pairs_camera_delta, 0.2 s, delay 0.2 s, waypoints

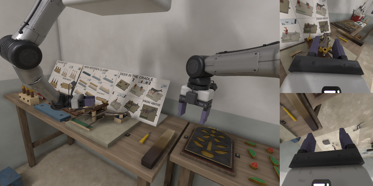R 188 80 523, -6 95 31, 72 26 -64, 70. L -268 43 827, 97 -3 23, 23 30 -93, 39. Base. Camera 467, 6 -95 -31

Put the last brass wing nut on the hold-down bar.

R: position x=+0 y=-1 z=+1 | L: position x=-1 y=+11 z=+3 rotation rx=-0.2 ry=+0.0 rz=+0.2 grip=-39
